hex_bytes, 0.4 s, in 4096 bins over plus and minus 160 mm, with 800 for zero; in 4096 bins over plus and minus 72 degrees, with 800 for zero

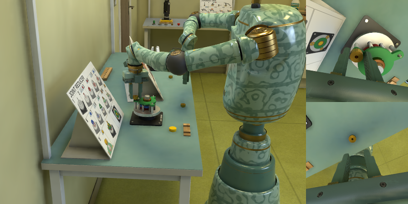R 175 578 1724, 0 100 1, 33 -1 95, 29. L -72 602 1564, 0 100 1, 95 0 31, 30. Base. Camera 1538, 1 37 93, 100 -2 0

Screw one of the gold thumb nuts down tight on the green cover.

800800800800800800BCD8047FA7FE8027FE25CB91800800800
